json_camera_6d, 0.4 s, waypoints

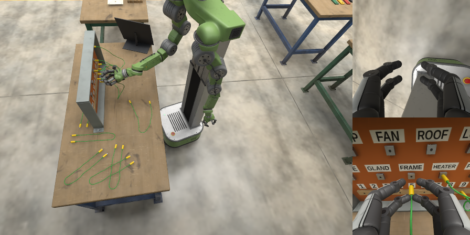R -513 -269 1350, -96 25 13, -16 -86 48, 21, tips 18 -19 147, 18 19 146, -18 9 143, -18 -9 143. L 315 52 1777, 22 48 85, -90 43 -1, 40, tips 18 28 147, 18 -28 147, -18 -28 147, -18 28 147. Base. Camera 2112, 8 -49 -87
{"right": {"position": [-0.513, -0.269, 1.350], "rotation": [-0.229, -0.439, -0.869, -0.158, -0.864, 0.478], "gripper": 0.021, "thumb": [0.018, -0.019, 0.147], "index": [0.018, 0.019, 0.146], "middle": [-0.018, 0.009, 0.143], "ring": [-0.018, -0.009, 0.143]}, "left": {"position": [0.315, 0.052, 1.777], "rotation": [0.373, 0.765, -0.525, -0.902, 0.431, -0.013], "gripper": 0.040, "thumb": [0.018, 0.028, 0.147], "index": [0.018, -0.028, 0.147], "middle": [-0.018, -0.028, 0.147], "ring": [-0.018, 0.028, 0.147]}, "base": [0.000, 0.000, 0.000]}

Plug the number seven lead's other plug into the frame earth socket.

{"right": {"position": [-0.534, -0.267, 1.349], "rotation": [-0.244, -0.436, -0.866, -0.140, -0.868, 0.477], "gripper": 0.021, "thumb": [0.018, -0.019, 0.147], "index": [0.018, 0.019, 0.146], "middle": [-0.018, -0.007, 0.135], "ring": [-0.018, 0.007, 0.135]}, "left": {"position": [0.315, 0.052, 1.777], "rotation": [0.373, 0.765, -0.525, -0.902, 0.431, -0.014], "gripper": 0.040, "thumb": [0.018, 0.028, 0.147], "index": [0.018, -0.028, 0.146], "middle": [-0.018, -0.028, 0.146], "ring": [-0.018, 0.028, 0.146]}, "base": [0.000, 0.000, 0.000]}
